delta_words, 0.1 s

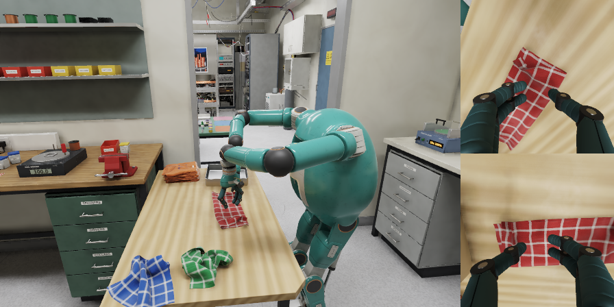R 8 583 1202, -5 100 -1, 19 0 -98, 34, tips 0 -26 145, 12 25 147, -12 25 147. L -7 574 1017, 2 100 2, -80 3 -60, 34, tips 0 26 146, 12 -25 147, -12 -25 147. Base. Camera 668, -1 32 95, 100 2 0

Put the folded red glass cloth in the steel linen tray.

R right 3 down 2 near 11 tipaway 0t500500500i500500500m500500500 L left 7 away 3 cw 9 open 1t500500500i500500500m500500500 B500500500
